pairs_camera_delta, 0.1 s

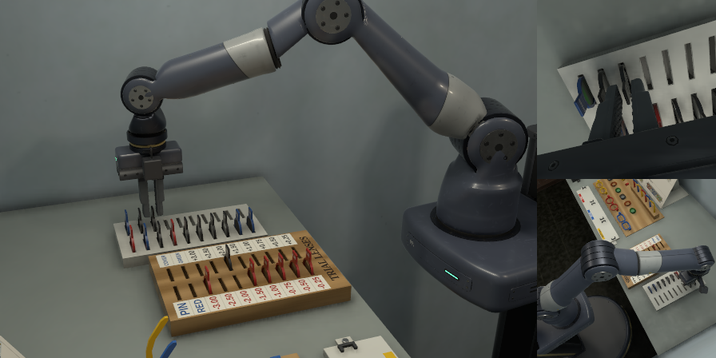R -212 54 1217, -1 91 41, 95 -13 29, 13. Camera 609, 0 -91 -41

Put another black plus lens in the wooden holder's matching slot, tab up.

position x=+0 y=+0 z=+0 rotation rx=+0.0 ry=+0.0 rz=-0.1 grip=-13
